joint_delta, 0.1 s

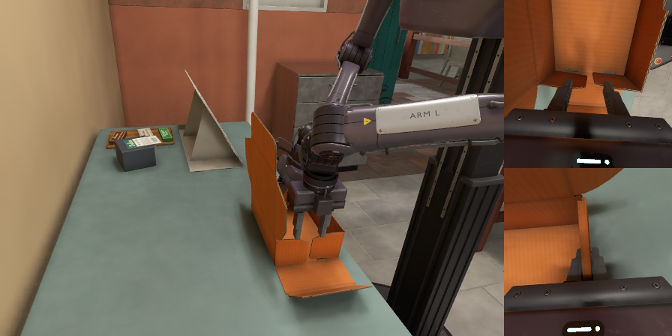R joints 2 24 -56 81 16 -46 48, 416 -110 809, 49 -1 -87, -2 -100 0, 10. L joints 27 28 -55 79 -66 -46 19, 408 123 867, 1 -5 -100, -100 4 -2, 47. Torso joints 945. Base. Camera 694 659 1314, -24 -86 -45, -97 25 4

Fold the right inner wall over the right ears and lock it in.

R501501491496514510496503 L501497499492502503496501 B500500500
